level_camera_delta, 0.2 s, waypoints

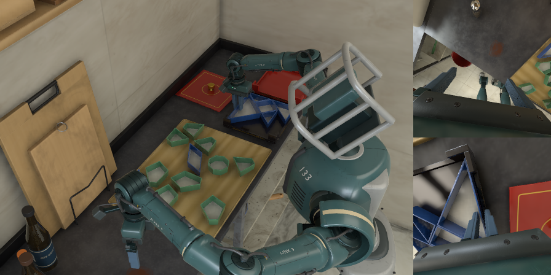R 126 1270 1620, 8 100 -4, -87 9 49, 13. L -168 1030 758, 0 100 0, 12 0 99, 110. Base. Camera 1301, 0 66 75, 100 0 0

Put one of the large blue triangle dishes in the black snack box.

R500499500500500500500 B500500500
